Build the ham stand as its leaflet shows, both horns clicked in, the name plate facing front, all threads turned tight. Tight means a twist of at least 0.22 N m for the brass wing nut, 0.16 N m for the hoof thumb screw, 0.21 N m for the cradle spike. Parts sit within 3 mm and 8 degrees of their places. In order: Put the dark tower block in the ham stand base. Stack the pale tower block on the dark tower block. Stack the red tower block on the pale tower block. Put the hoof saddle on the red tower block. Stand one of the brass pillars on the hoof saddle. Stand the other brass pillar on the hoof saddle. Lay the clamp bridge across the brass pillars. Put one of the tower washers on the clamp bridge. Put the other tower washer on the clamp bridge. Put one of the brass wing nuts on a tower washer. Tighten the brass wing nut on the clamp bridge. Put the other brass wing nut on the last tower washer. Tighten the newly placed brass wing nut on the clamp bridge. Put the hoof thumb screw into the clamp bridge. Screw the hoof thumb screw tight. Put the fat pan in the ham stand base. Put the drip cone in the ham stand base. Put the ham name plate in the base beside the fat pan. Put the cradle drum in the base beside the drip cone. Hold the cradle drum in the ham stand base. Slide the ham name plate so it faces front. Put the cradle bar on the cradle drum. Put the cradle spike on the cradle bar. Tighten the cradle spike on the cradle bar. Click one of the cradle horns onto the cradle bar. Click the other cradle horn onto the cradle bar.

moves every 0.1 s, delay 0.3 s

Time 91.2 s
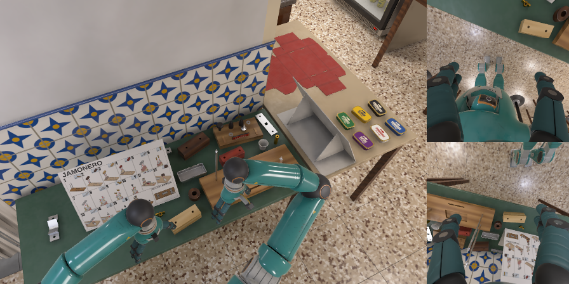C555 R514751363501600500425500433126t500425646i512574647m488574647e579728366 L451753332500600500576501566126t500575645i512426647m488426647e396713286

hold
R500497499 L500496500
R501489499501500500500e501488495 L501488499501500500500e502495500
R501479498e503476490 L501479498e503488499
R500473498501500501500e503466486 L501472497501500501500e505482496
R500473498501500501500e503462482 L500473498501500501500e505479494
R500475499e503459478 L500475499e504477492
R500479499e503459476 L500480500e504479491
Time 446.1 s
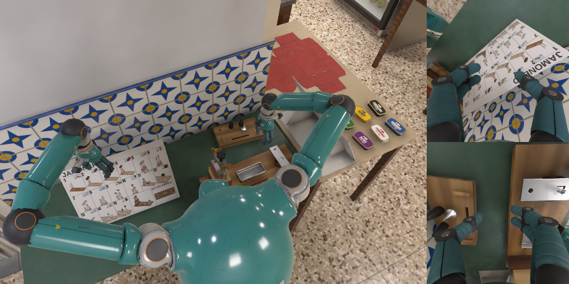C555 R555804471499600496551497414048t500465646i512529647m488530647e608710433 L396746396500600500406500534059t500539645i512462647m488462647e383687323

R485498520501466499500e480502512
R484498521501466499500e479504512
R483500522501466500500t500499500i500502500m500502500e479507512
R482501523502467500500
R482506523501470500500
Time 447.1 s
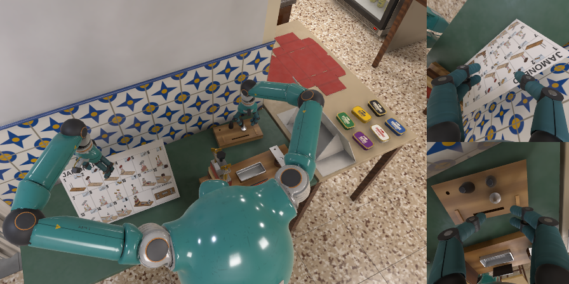C555 R538806493503600499599497515041t500470645i512529647m488529646e586717446 L396746396500600500406500534059t500539645i512462647m488462647e383687323

hold
hold
R500508502
R499516505
R499523505
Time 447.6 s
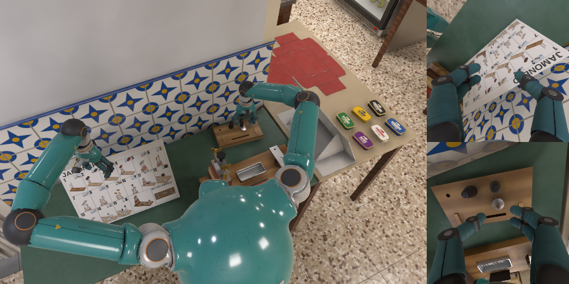C555 R537808495503600500598497519041t500470645i512529647m488529646e584719447 L396746396500600500406500534059t500539645i512462647m488462647e383687323

R500525504
R500523501
R500516500
R500508500
hold
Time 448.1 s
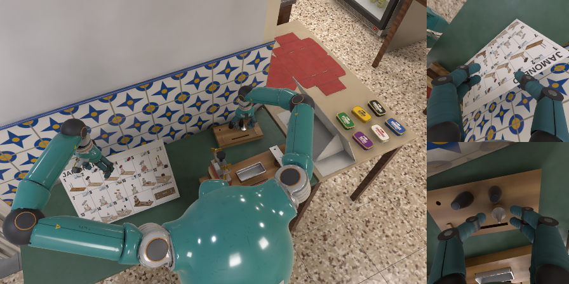C555 R536820496503600500598497519041t500470645i512529647m488529646e581726448 L396747397500600500406500534059t500539645i512462647m488462647e383687323

R500501500
Rt500504500i500496500m500496500
Rt500512500i500488500m500488500
Ri500488500
Rt500512500i500488500m500488500
Rt500502499i500498499m500498499
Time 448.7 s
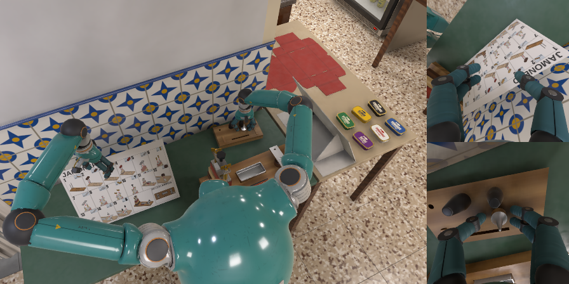C555 R536822496503600500598497519041t500471645i512529647m488528646e580727448 L396746396500600500406500534059t500539645i512462647m488462647e383687323

Rt500510496i500494497m500493497
Rt500519490i500488494m500485493
Rt500523488i500484493m500482492
Rt500521489
Rt500522490i500484494m500480492
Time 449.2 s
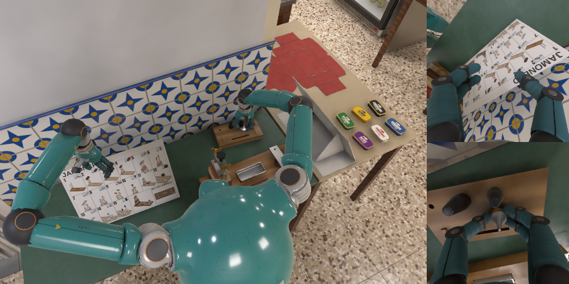C555 R536822496503600500598497519020t500481645i512517646m488519647e580727448 L396747396500600500406500534059t500539645i512462647m488462647e383687323

hold
hold
R502489498
R506479493500498500500
R515477483501488500500
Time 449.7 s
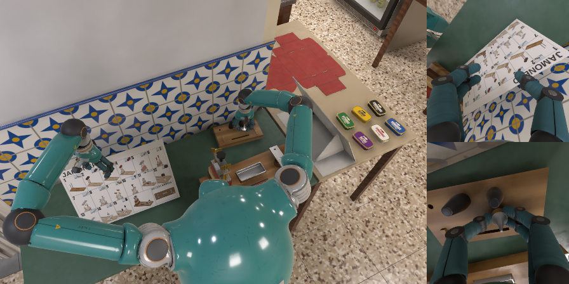C555 R536822496503600500598497519017t500484644i512516645m488519646e580727449 L396746396500600500406500534059t500539645i512462647m488462647e383687323

R523483472500477499500
R527487467500469499500e536480483
R525489469500466500500e533483482
R524490471500466500500
R522491473500466499500
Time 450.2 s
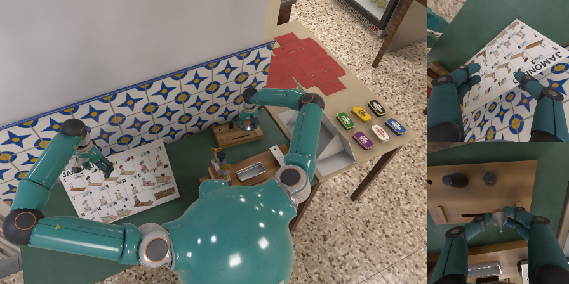C555 R542814489503600502593496535017t500484644i512516645m488519646e590720445 L396746396500600500406500534059t500539645i512462647m488462647e383687323

R522491474500465499500
R522491474500465500500
R522492474500466500500
R522492474500466499500
R522491473500466499500
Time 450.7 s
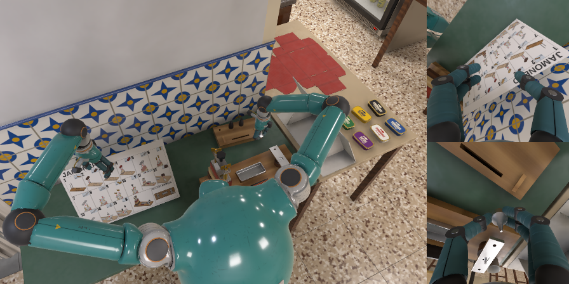C555 R556808473502600504548495588016t500484644i512516645m488519646e611712431 L396746396500600500406500534059t500539645i512462647m488462647e383687323

R523491472500466500500
R525492470499467500500
R524494471500471500500
R519499477500478500500
R514503484500485500500
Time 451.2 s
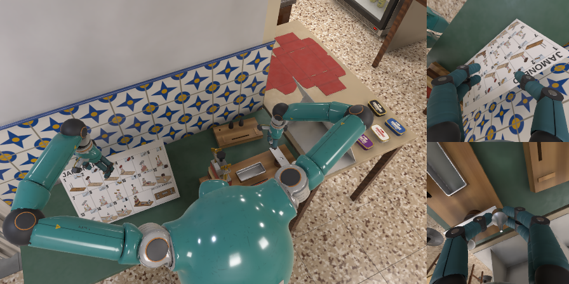C555 R567803460499600505493495600016t500484644i512516645m488519646e622709419 L396746397500600500406500534059t500539645i512462647m488462647e383687323

R508503491499492500500
hold
Rt500521490m500479491
hold
hold
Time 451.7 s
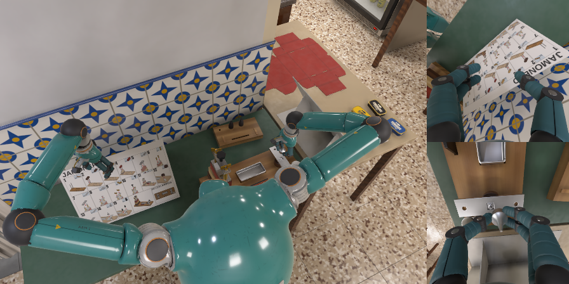C555 R577803449497600504458495591016t500484644i512516645m488519646e630708407 L396746396500600500406500534059t500539645i512462647m488462647e383687323

R500502494
R500504489
R500506489499500500500
R500508492
R500508496
R500507499
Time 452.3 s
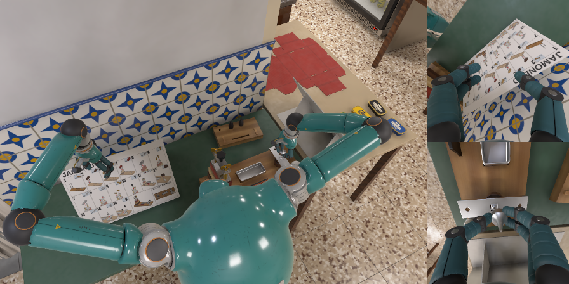C555 R576804447497600504458495591016t500484644i512516645m488519646e630708406 L396746397500600500406500534059t500539645i512462647m488462647e383687323

R500506500
R500505500
R500505500
R500505500
R501503499
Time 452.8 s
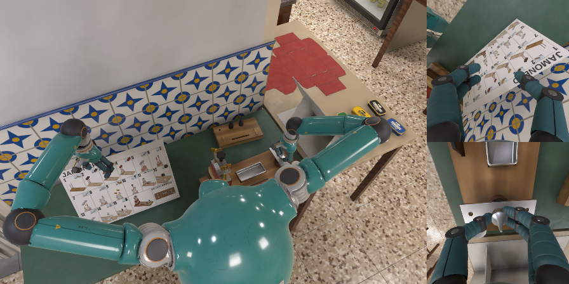C555 R576808445497600503458496591016t500484644i512516645m488519646e630708407 L396746396500600500406500534059t500539645i512462647m488462647e383687323

R501502499
hold
hold
R500500499500523500500
R499500500500547500500
R498501500499556500500
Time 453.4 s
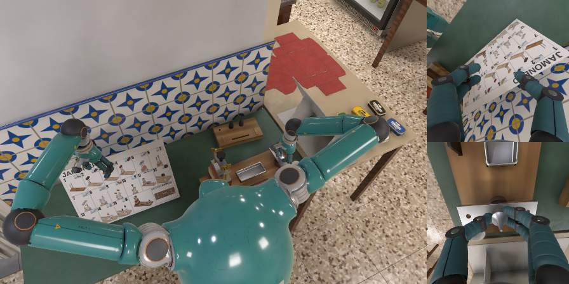C555 R576809445497600503458496591016t500484644i512516645m488519646e630709408 L395746396500600500406500534059t500539645i512462647m488462647e383687323

R498501500500557501500
R499500500500557501500
R499500501500556501500
R499501501499557500500e495498507
R499500501500557500500
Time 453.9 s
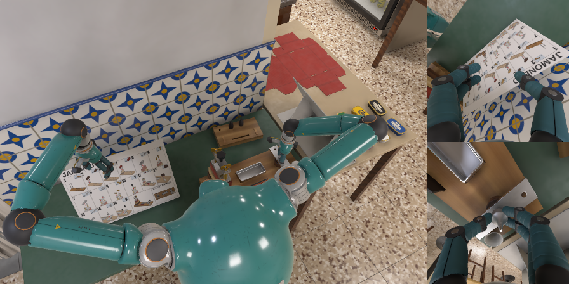C555 R576809445500600505541495591016t500484644i512516645m488519646e629709410 L396746396500600500406500534059t500539645i512462647m488462647e383687323

R499500501500557500500
R500501501500557501500
R500500501500557501500
R500500501500556500500
R500501501500557500500
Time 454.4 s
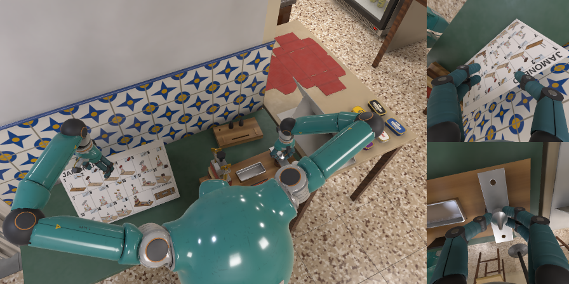C555 R575809446505600503598495520016t500484644i512516645m488519646e627709413 L396746397500600500406500534059t500539645i512462647m488462647e383687323

R501500501500557501500
R501500501500557501500
R501500500500557501500
R501500500500557500500e500497498
R501500500500557500500
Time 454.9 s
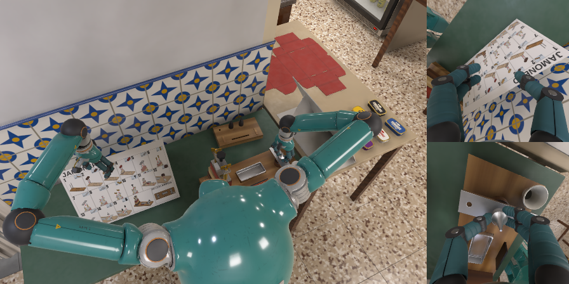C555 R576809447505600498566495425016t500484644i512516645m488518646e626710414 L396746396500600500406500534059t500539645i512462647m488462647e383687323

R501500500500557500500
R501501499500558500500
R501500499500558500500
R501500499500557500500
R500501499500557500500
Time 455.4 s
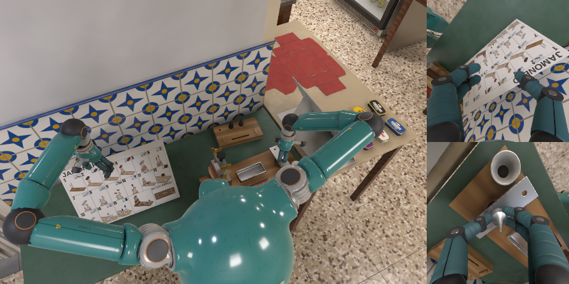C555 R577810446501600495468495405016t500483644i512515645m488518646e627710413 L396746396500600500406500534059t500539645i512462647m488462647e383686323

R500500499500557500500
R500500498500556500500
R500501499500553500500t500516494i500489496m500483494
R500501499500535500500t500505498i500496499m500494498
R500501500500515500500t500499500i500501500m500501500
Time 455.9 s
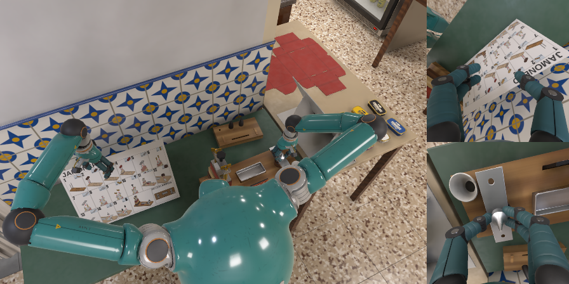C555 R577810446496600497402496482016t500483644i512515645m488518646e629709410 L396746396500600500406500534059t500539645i512462647m488462647e383686323

R500501500t500498500i500502500m500502500
Rt500497500i500503500m500503500
Ri500503500
Rm500502500
R500500500500496500500t500499500i500503500m500501500
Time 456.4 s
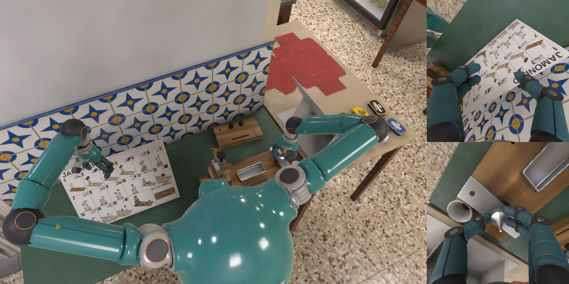C555 R577810445496600500406496533021t500481644i512517646m488521646e629709409 L396746396500600500406500534059t500539645i512462647m488462647e383686323

R500500501500476500500t500498500i500503500
R500500501500454500500t500497501i500503501
R500499501500444499500
R500500501501442499500t500498501m500501501
R499500501501442500500i500501500
R499500501501440500500t500499500
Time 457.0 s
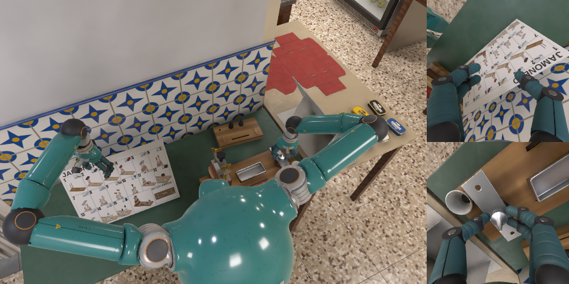C555 R577810446496600498400496499027t500478645i512522646m488523646e629709410 L396746396500600500406500534059t500539645i512462647m488462647e383686323

R499500501501441499500
R499500501501442499500
R498500500500442499500
R498500500500441500500
R499500499500441500500e498498501
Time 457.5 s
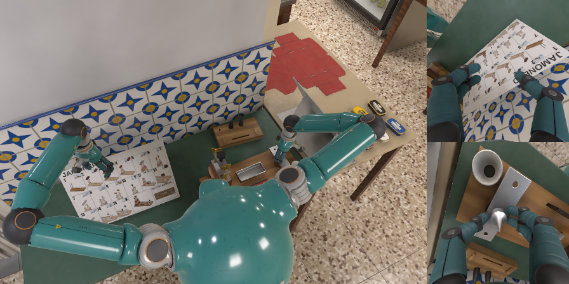C555 R576810446500600497454497411031t500476645i512523646m488524647e628710412 L396746396500600500406500534059t500539645i512462647m488462647e383686323

R499500499501441500500
R499499500501442500500
R500501498500441500500
R500499500500441500500
R500500499500441500500
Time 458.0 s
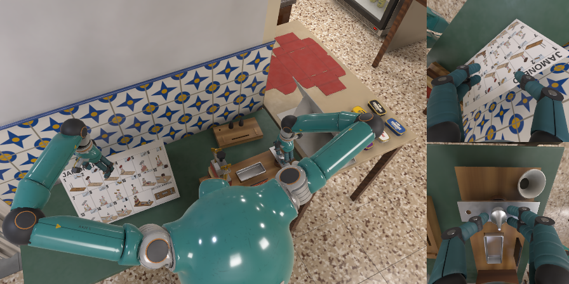C555 R576809446502600499566498425031t500476645i512523646m488524647e627710413 L396746396500600500406500534059t500539645i512462647m488462647e384685323

R500500499500442500500
R500500499500441500500
R500500499500441500500
R501500499500442500500
R501499500499442500500
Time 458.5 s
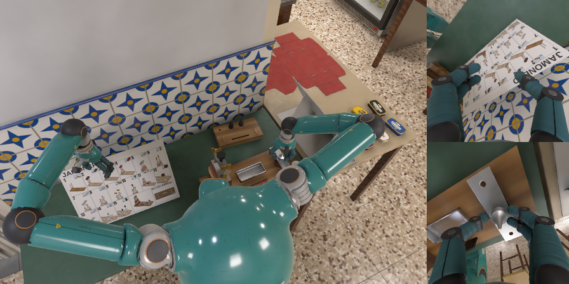C555 R576809446502600501597498523031t500476645i512523646m488524647e628710411 L396746396500600500406500534059t500539645i512462647m488462647e384685323

R501500500499441500500
R501500500499441500500
R501500500500441500500e499497499
R501500500500441499500
R500500501500444499500t500504500i500496500m500495499
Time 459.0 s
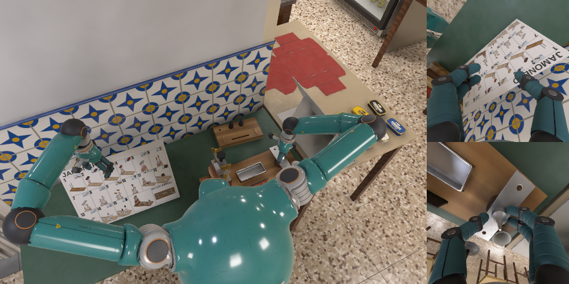C555 R576810445500600501535499594031t500476645i512523646m488524647e629710411 L396746396500600500406500534059t500539645i512462647m488462647e384685323

R501499501500465500500t500505500m500494499
R501500500500485500500i500496500m500494500
Rt500505500i500495500m500495500
Rt500501500i500500501m500499500
Rt500509497i500494498m500494497
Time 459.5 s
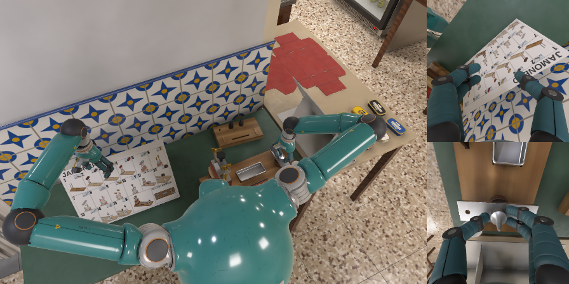C555 R576809445500600500443500582024t500479645i512521646m488520646e629710410 L396746396500600500406500534059t500539645i512462647m488462647e383686323

Rt500516493i500489496m500488495
R500500500500504500500t500519491i500486494m500485494
R499500500500524500500
R499500500500545500500t500520491i500485495m500483494
R499499500500556501500t500518493i500488496m500484495
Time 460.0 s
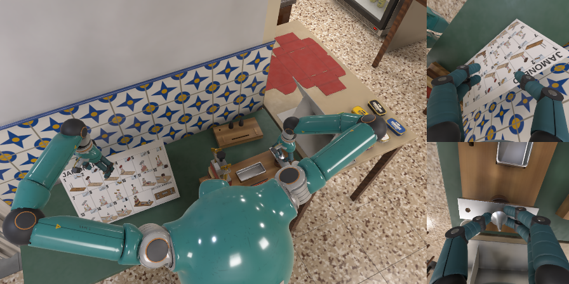C555 R576810445500600500442500582019t500482645i512517646m488518646e629710411 L396746396500600500406500534059t500539645i512462647m488462647e383686323

R499499500500558501500t500517493
R499500500499558500500t500520492i500486495m500483494
R499500500499558500500t500521490i500485494m500482492
R499500501500558501500
R499500501500558501500t500520491i500486495m500482493
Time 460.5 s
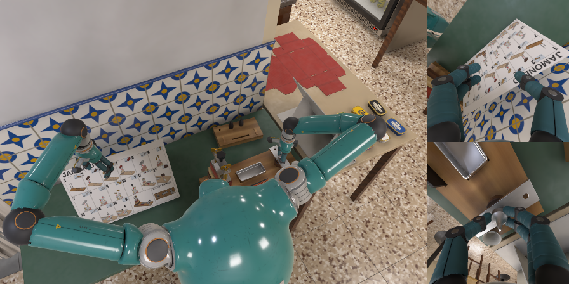C555 R576810445500600500525500597018t500482645i512517646m488518646e629710411 L396746396500600500406500534059t500539645i512462647m488462647e383686323

R500499500500558500500m500483494e497496501
R500499500500558500500t500519491
R500500501500558500500i500487495
R500500500500558501500t500519492
R500499500500559501500t500517493i500489496m500485494
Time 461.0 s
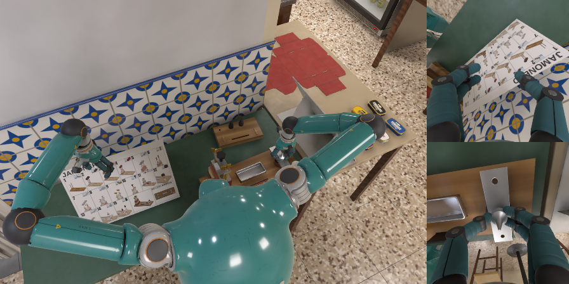C555 R576810446500600500597500524018t500483645i512517646m488518646e628710411 L396746396500600500406500534059t500539645i512462647m488462647e383686323

R500500500500558501500t500518492i500487495m500483494
R500500500500558500500
R500499500500558500500
R500500500500558501500i500488496m500484494
R500500500500558501500
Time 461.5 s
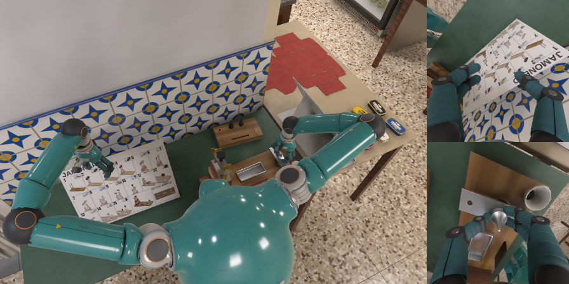C555 R576810446500600500568500426018t500483645i512517646m488518646e628710411 L396746397500600500406500534059t500539645i512462647m488462647e383686323

R500499500500558501500
R500500500500558500500
R500500499500558500500
R500499499500558501500
R500499499500558501500
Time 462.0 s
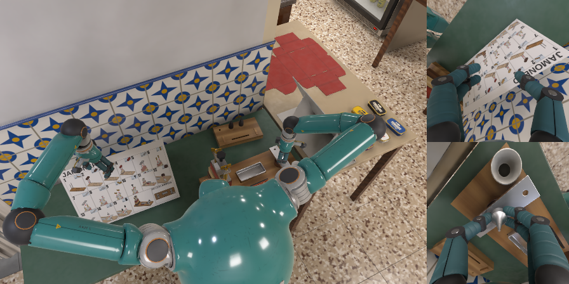C555 R576810446500600500458500409018t500482645i512517646m488518646e628710411 L396746396500600500406500534059t500539645i512462647m488462647e383686323

R500500499500559500500
R499500499500558500500
R499499500500554500500t500514495i500491497m500488496
R500499500500535500500t500505498i500497499m500496499
R500500500500515500500t500499500i500501500m500501500
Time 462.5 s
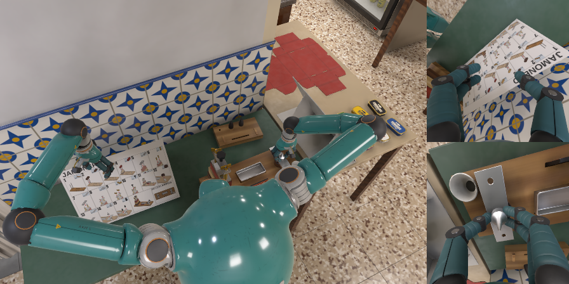C555 R577810446500600500401500484018t500482645i512516646m488518646e629710411 L396746396500600500406500534059t500539645i512462647m488462647e383686323

Rt500498500i500502500m500502500
Rt500497500i500503500m500503500
Rt500497500i500504500m500504500
Rm500503500
R500500500500497500500t500498500i500503500
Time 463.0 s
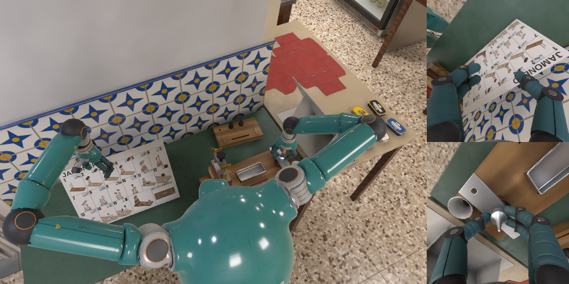C555 R576810446500600500404500526022t500480645i512518646m488520646e629710411 L396746396500600500406500534059t500539645i512462647m488462647e383686323

R500500500500478500500t500498500i500502500
R500500501500456500500i500502500
R500500501500444500500
R500500501500442500500
R499500501500441500500
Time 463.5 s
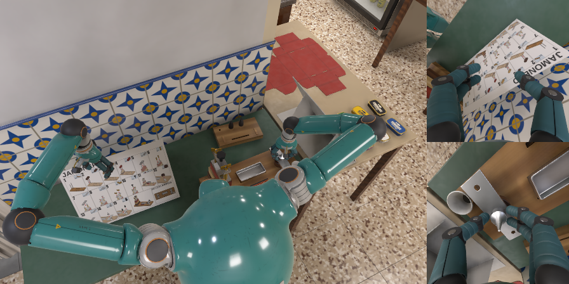C555 R576810446500600500400500505029t500476645i512522646m488523647e629711411 L396746396500600500406500534059t500539645i512462647m488462647e383686323

R499499501500441499500
R499500500500442499500
R499500500500442500500
R499500500500441500500
R499500500501442500500
